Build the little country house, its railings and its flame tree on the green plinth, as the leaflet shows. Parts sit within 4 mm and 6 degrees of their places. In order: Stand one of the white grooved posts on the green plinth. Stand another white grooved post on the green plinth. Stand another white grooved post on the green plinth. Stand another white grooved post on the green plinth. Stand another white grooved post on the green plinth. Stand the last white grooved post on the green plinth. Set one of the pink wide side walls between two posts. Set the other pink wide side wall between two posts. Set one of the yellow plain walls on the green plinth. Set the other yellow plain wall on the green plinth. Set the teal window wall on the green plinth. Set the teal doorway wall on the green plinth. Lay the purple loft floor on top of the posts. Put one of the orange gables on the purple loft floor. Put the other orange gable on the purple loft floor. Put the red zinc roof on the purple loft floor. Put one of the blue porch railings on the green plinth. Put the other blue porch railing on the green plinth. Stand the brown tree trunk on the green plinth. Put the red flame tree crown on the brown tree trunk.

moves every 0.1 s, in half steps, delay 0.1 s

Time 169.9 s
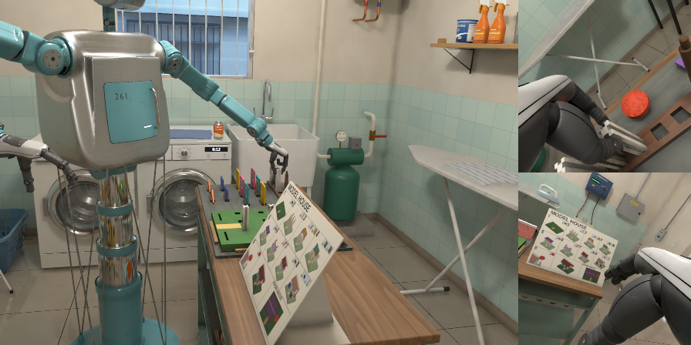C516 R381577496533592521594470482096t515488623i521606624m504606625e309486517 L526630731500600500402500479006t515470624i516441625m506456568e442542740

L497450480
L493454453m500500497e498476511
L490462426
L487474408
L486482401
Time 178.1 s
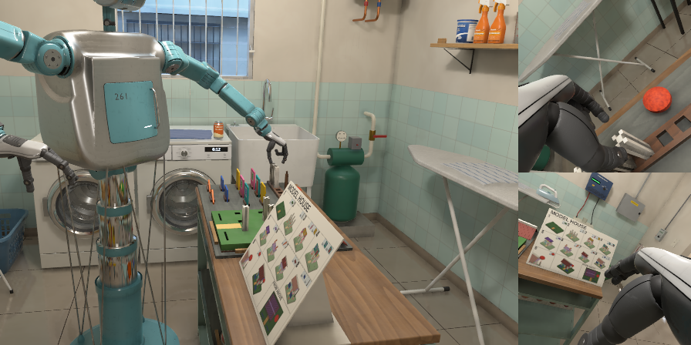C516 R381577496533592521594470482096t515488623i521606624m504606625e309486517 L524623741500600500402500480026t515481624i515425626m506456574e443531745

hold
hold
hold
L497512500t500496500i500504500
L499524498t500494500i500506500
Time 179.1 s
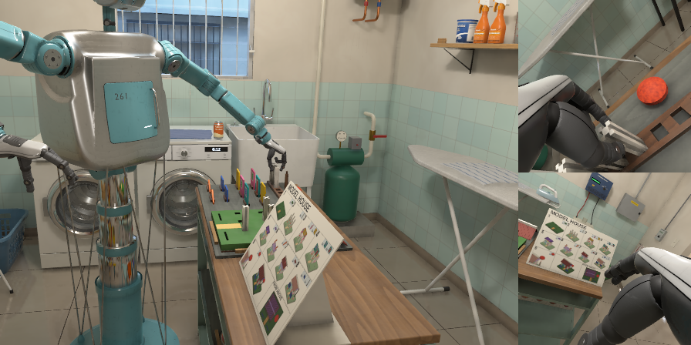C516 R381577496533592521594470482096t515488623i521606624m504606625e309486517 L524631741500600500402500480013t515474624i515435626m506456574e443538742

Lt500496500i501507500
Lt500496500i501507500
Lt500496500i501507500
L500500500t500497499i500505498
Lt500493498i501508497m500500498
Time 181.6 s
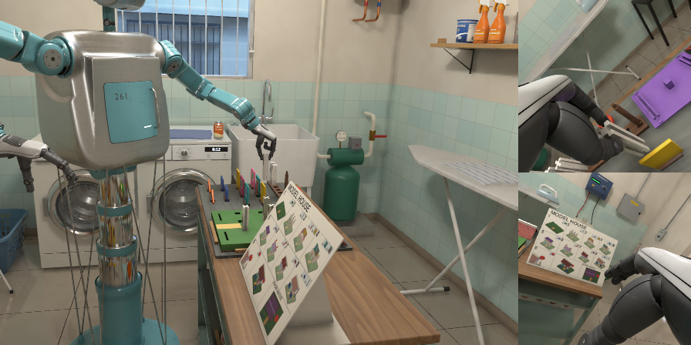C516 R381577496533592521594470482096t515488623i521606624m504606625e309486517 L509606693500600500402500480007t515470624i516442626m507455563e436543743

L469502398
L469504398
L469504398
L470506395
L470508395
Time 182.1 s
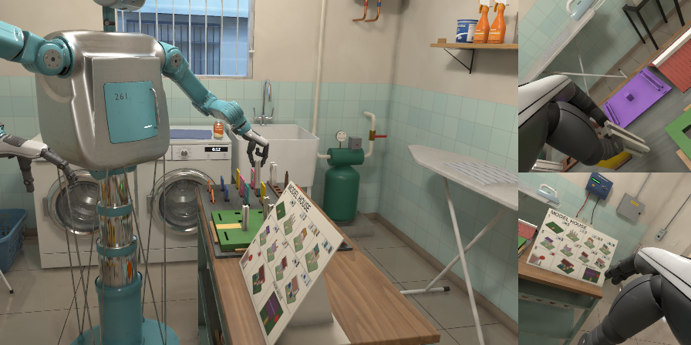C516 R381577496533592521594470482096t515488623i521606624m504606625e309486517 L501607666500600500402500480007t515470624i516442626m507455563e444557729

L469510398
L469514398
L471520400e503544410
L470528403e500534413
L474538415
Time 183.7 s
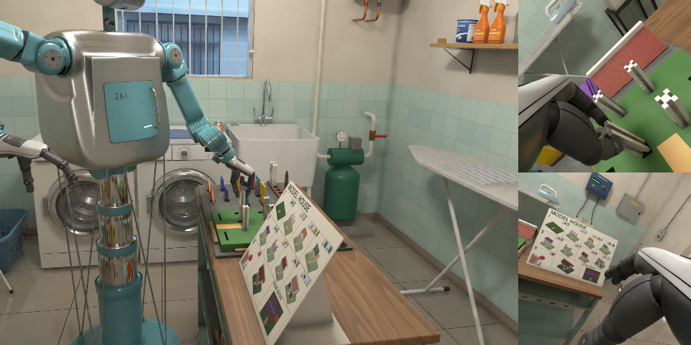C516 R381577496533592521594470482096t515488623i521606624m504606625e309486517 L489623625498600499402498479007t515470624i516442626m507455563e443579691

L500506500
L500506500
L500508500
L500508500
hold
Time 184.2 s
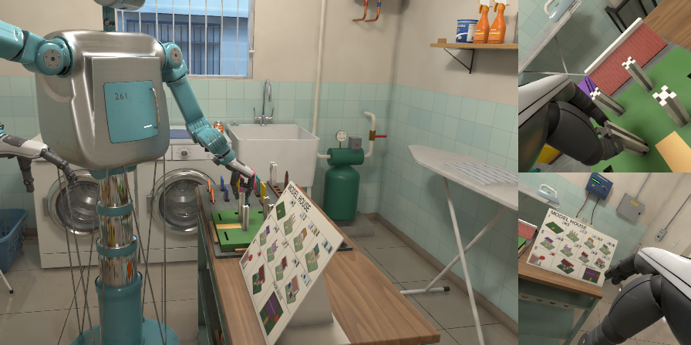C516 R381577496533592521594470482096t515488623i521606624m504606625e309486517 L488625625498600500402498478007t515470624i516442626m507455563e442579690

hold
hold
L500512500
L500522500
L500524500
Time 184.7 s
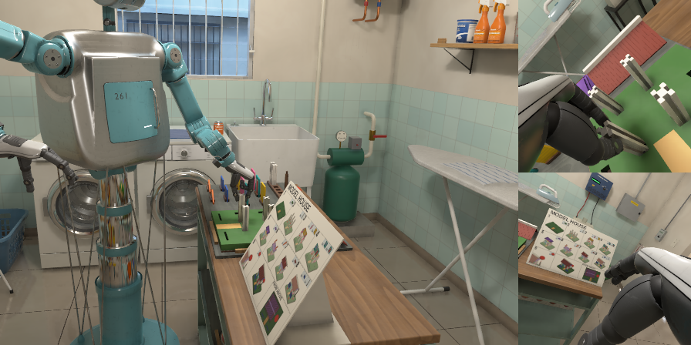C516 R381577496533592521594470482096t515488623i521606624m504606625e309486517 L488628625498600500402498478007t515470624i516442626m507455563e442579690

L500516500
L500508500
hold
L500502500
hold
Lt501493499i501507498
L500500500t500498499i500503499
Lt500501500i500499500
L500500500t500501500i500499500
Lt500502500i500498500
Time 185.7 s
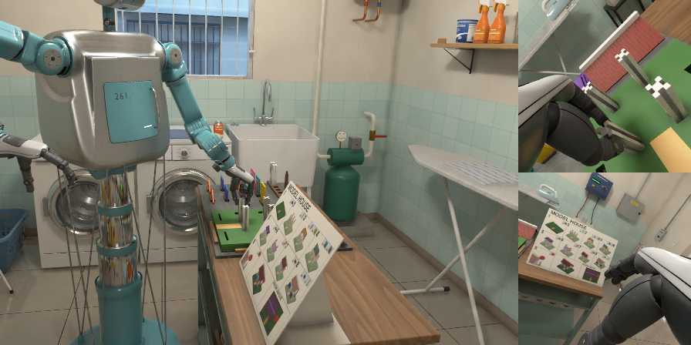C516 R381577496533592521594470482096t515488623i521606624m504606625e309486517 L488630625498600500402498479009t515472624i516441626m507455563e441580690

Lt500502500i500498500
Lt500506500i499493500m500500502
Lt500507500i499489499
Lt500504500i499491499m500501507
Lt500500501i500495500m500503506
L500496500t500499500i500497500m499501508
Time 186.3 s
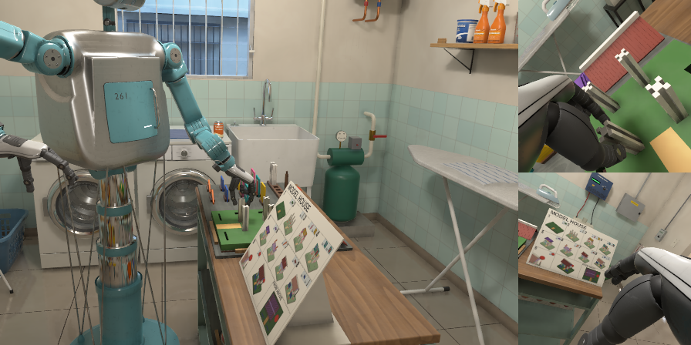C516 R381577496533592521594470482096t515488623i521606624m504606625e309486517 L488630625498600500402498479021t515479624i515430625m507456567e441580690

L500480500t500503500i500495500
L501464502i500496500e514494505
L502458506m500500502
L505460516t500502500m500500501
L512472543
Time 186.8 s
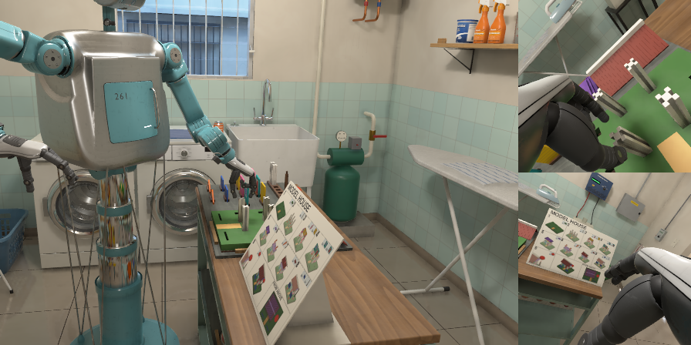C516 R381577496533592521594470482096t515488623i521606624m504606625e309486517 L489623626498600499402498479025t515481624i515425625m506457574e443579691

L518484571
L523492592
L526494603e503460595
L529496606e503450598
L529498606e497444594
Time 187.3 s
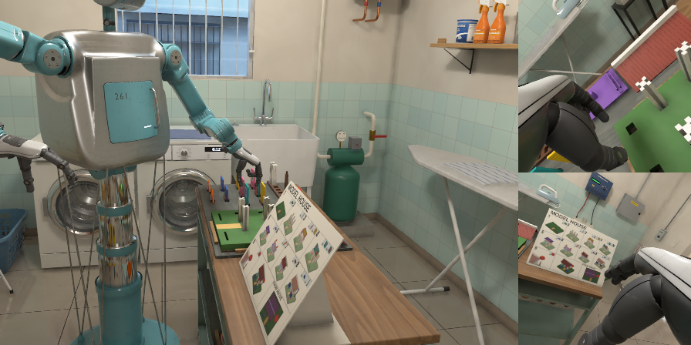C516 R381577496534592521594470482096t515488623i521606624m504606625e309486517 L495619651498600500402498479026t515482624i515425625m506457574e444569714

L529498606e495436588
L528498609500500497500e495428584
L528500609
L529500606
L529500606
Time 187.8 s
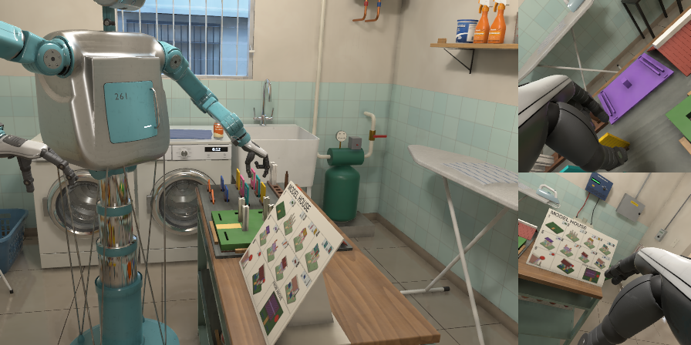C516 R381577496534592521594470482096t515488623i521606624m504606625e309486517 L502619677499600499402499479026t515482624i515425625m506457574e442554732

L529500606
L529500606
L529500606
L527500607502502499500
L527500607e469482518
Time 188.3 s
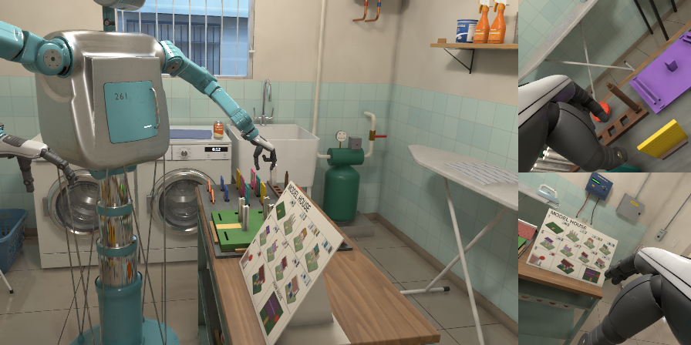C516 R381577496534592521594470482096t515488623i521606624m504606625e309486517 L510619706499600499402499479026t515482624i515425625m506457574e440535744

L528502609e461506511
L528504609e465516506
L527504607e478516501
L526506605e493510498
L525508598e515498496
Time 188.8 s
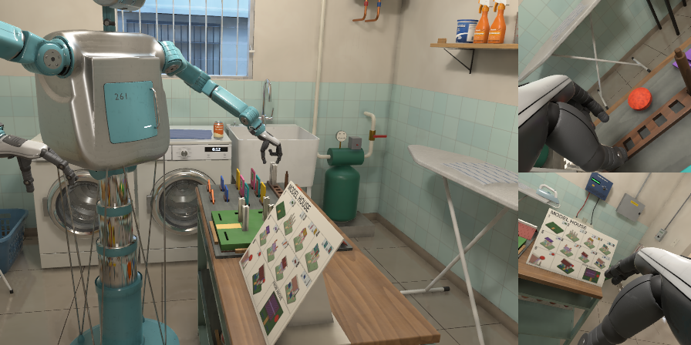C516 R381577496534592521594470482096t515488623i521606624m504606625e309486517 L518620737499600499402499480026t515482624i515425625m506457574e433535747

L521510586e524496495
L517516560
L509522533500500497500
L504516515
hold
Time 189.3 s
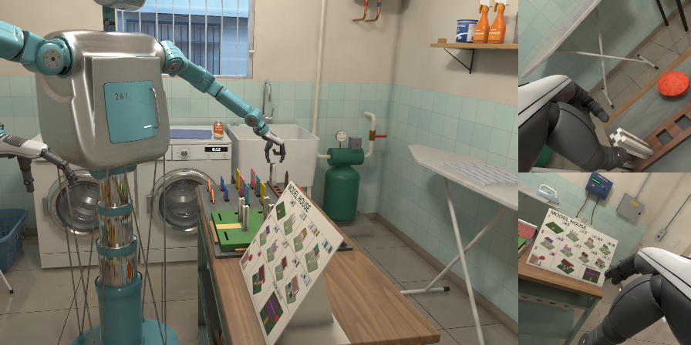C516 R382577496533592521594470482096t515488623i521606624m504606625e309486517 L522624751500600499402500480026t515482624i515425625m506457574e438534746

hold
hold
L499510498t500494500i500505500
L499522498501500502500
L500528500i500505500
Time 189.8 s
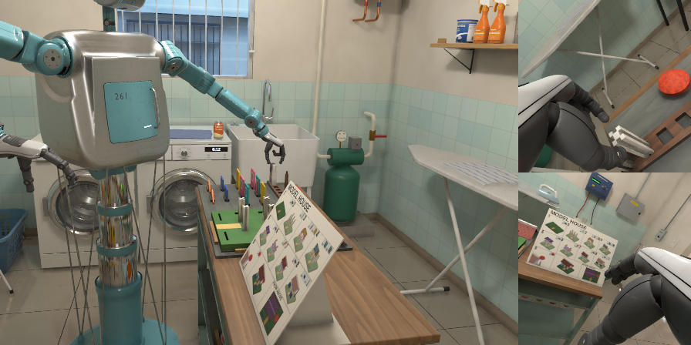C516 R381577496533592521594470482096t515488623i521606624m504606625e309486517 L521625752500600500402500480022t515479624i515427626m506457574e438535745

L502528499t500496500i500506500
L500524500t500496500
L500516500t500496500i500506500
L500508500t500496500i500506500
Lt500496500i500506500
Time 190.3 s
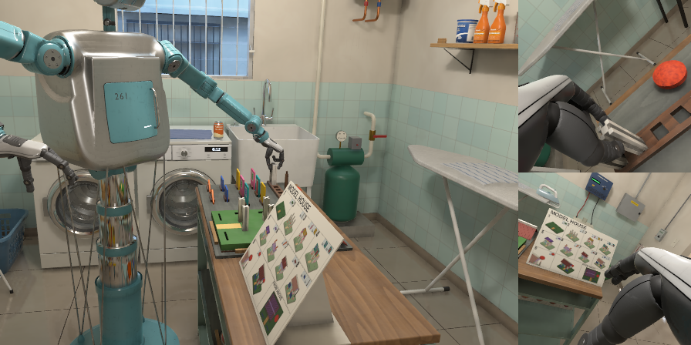C516 R381577496533592521594470482096t515488623i521606624m504606625e309486517 L522631751500600500402500480011t515472624i515435626m506457574e440540742

Lt500495500i500506500
Lt500496500i501506500
Lt500499499i500503499
Lt500495498i501506497m500500499
Lt501490497i501509496m500500497
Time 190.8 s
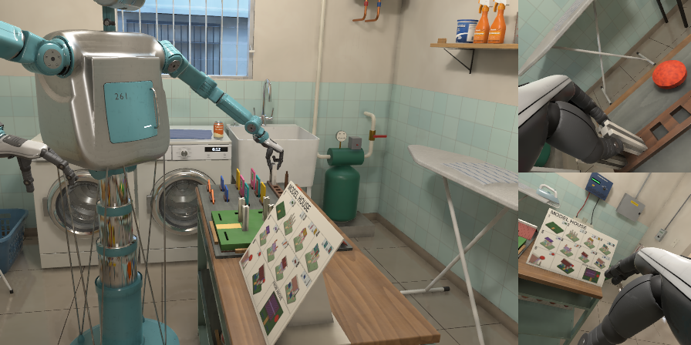C516 R381577496533592521594470482096t515488623i521606624m504606625e309486517 L522631751500600500402500480007t515471625i516440626m506457574e440540742

hold
Li501508498m500500497
Lm500500497
L500496500m500500497
L500482500
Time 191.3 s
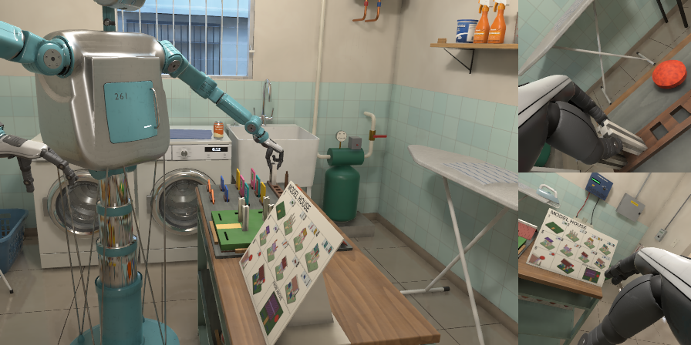C516 R381577496533592521594470482096t515488623i521606624m504606625e309486517 L522631751500600500402500480006t515469624i516440625m506456569e440540742

L500466497m500500497
L502456489
L505452474
L508458444m500500497
L514466418
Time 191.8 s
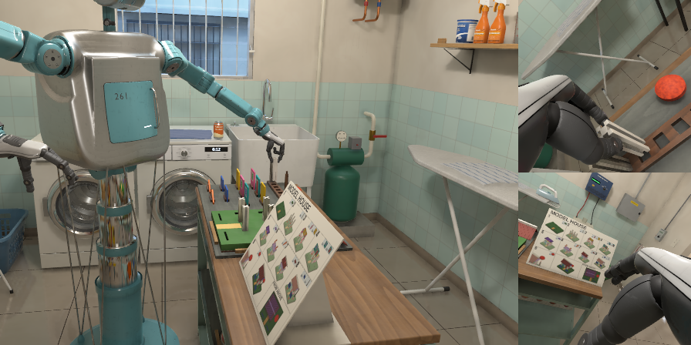C516 R381577496534592521594470482096t515488623i521606624m504606625e309486517 L522621745500600500402500480006t515469624i516440625m506456566e436536746

L515474402
R500500500 L513480396m500499498
L508484392e516520485
L502488392e521520482
L498492392e522524479
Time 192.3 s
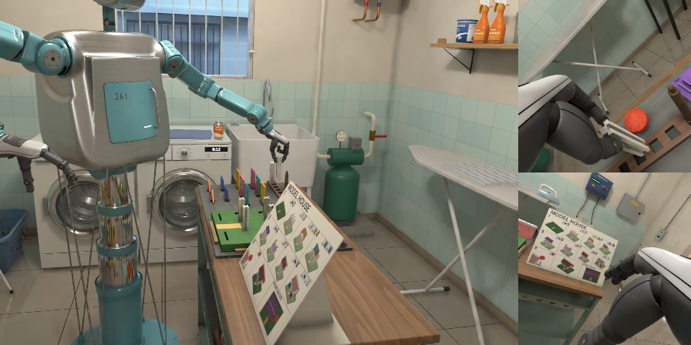C516 R381577496533592521594470482096t515488623i521606624m504606625e309486517 L525615717500600501402500480006t515469624i516440625m506455563e439542742

L493492393
L488494392
L483496393
L479498394
L476498393
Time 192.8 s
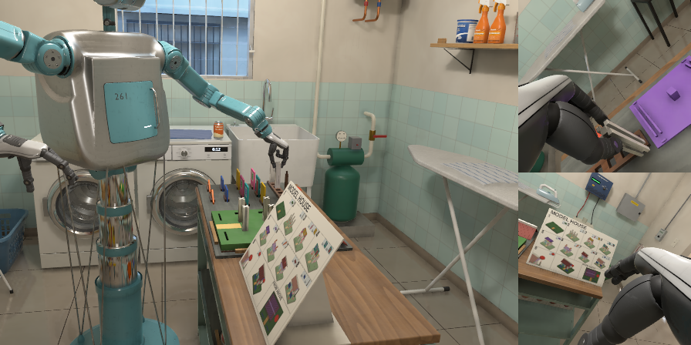C516 R381577496533592521594470482096t515488623i521606624m504606625e309486517 L522614691500600501402500480007t515469624i516440625m506455563e444549736

L473500396
L467502398
L461506400
L460512403e505546439
L459520411e500540440
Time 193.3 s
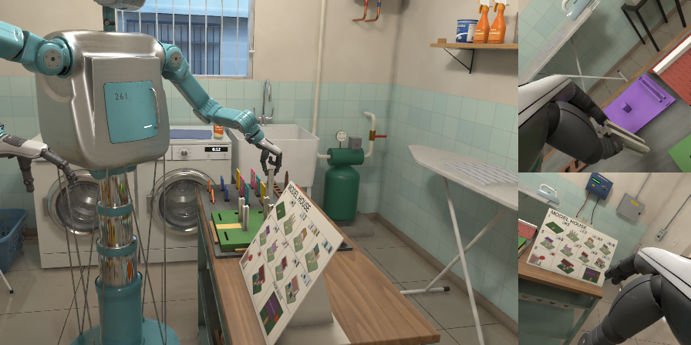C516 R381577496533592521594470482096t515488623i521606624m504606625e309486517 L512615661500600500402500480006t515469624i516440625m506455563e447566717

L462526426e494536445
L474532452e491526462
L487536475
L494524492
hold
